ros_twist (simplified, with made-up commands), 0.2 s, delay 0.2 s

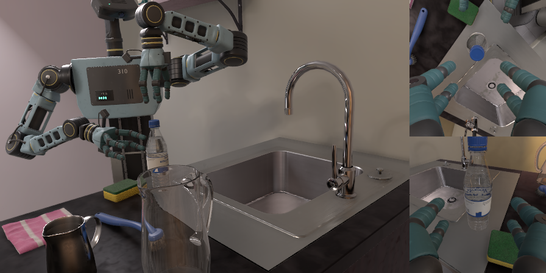R 372 93 1040, 40 88 -25, 91 -42 0, 90, tips 19 -53 131, 19 53 131, -19 53 131, -19 -53 131. L 411 190 1196, 0 0 -100, -98 21 0, 59, tips 19 38 131, 19 -37 131, -19 -38 131, -19 37 131. Camera 1386 319 1306, -97 0 -24, 2 100 -6

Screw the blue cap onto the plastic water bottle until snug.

finished: true
